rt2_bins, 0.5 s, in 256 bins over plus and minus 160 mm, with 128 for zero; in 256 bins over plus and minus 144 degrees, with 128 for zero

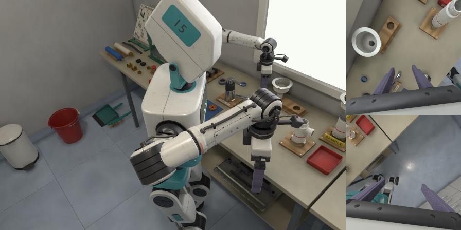R 336 -286 431, 0 0 -100, 0 -100 0, 128. L 406 436 192, 0 0 -100, -1 -100 0, 61. Base. Camera 268 -815 1133, -22 71 -67, 97 20 -11

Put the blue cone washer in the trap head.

0 128 128 128 128 128 128 0 120 153 122 128 128 134 133 128 128 128
